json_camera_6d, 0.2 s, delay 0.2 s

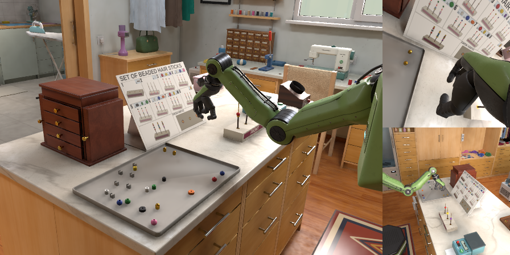R 54 -27 1233, 18 94 28, -57 -13 81, 17, tips 17 23 106, 18 66 107, 6 44 74, -10 40 66. Base. Camera 551, 4 -93 -36
{"arm": {"position": [0.054, -0.027, 1.233], "rotation": [-0.804, 0.303, -0.511, -0.567, -0.132, 0.813], "gripper": 0.017, "thumb": [0.017, 0.023, 0.106], "index": [0.018, 0.066, 0.107], "middle": [0.006, 0.044, 0.074], "ring": [-0.010, 0.040, 0.066]}, "base": [0.000, 0.000, 0.000]}

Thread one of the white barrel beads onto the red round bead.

{"arm": {"position": [-0.006, 0.024, 1.167], "rotation": [-0.623, 0.335, -0.707, -0.764, -0.066, 0.642], "gripper": 0.013, "thumb": [0.017, 0.027, 0.106], "index": [0.018, 0.064, 0.108], "middle": [0.006, 0.044, 0.075], "ring": [-0.010, 0.040, 0.066]}, "base": [0.000, 0.000, 0.000]}
